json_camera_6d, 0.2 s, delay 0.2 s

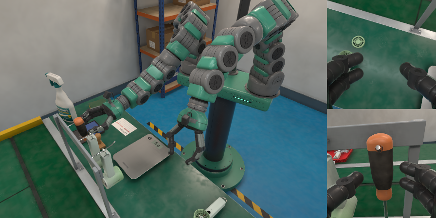R -278 64 782, -72 55 -43, -68 -42 60, 47, tips 0 -33 145, 12 32 147, -12 32 147. L 54 141 662, -30 95 12, -83 -32 45, 47, tips 0 33 145, 12 -32 147, -12 -32 147. Camera 756, -1 -80 -61
{"right": {"position": [-0.278, 0.064, 0.782], "rotation": [-0.145, -0.722, -0.676, -0.683, -0.421, 0.597], "gripper": 0.047, "thumb": [0.000, -0.033, 0.145], "index": [0.012, 0.032, 0.147], "middle": [-0.012, 0.032, 0.147]}, "left": {"position": [0.054, 0.141, 0.662], "rotation": [-0.460, -0.039, -0.887, -0.834, -0.323, 0.447], "gripper": 0.047, "thumb": [0.000, 0.033, 0.145], "index": [0.012, -0.032, 0.147], "middle": [-0.012, -0.032, 0.147]}}

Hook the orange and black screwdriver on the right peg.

{"right": {"position": [-0.239, 0.040, 0.812], "rotation": [-0.394, -0.480, -0.784, -0.675, -0.428, 0.601], "gripper": 0.047, "thumb": [0.000, -0.033, 0.145], "index": [0.012, 0.032, 0.147], "middle": [-0.012, 0.032, 0.147]}, "left": {"position": [0.054, 0.141, 0.662], "rotation": [-0.460, -0.039, -0.887, -0.834, -0.323, 0.447], "gripper": 0.047, "thumb": [0.000, 0.032, 0.145], "index": [0.012, -0.032, 0.147], "middle": [-0.012, -0.032, 0.147]}}
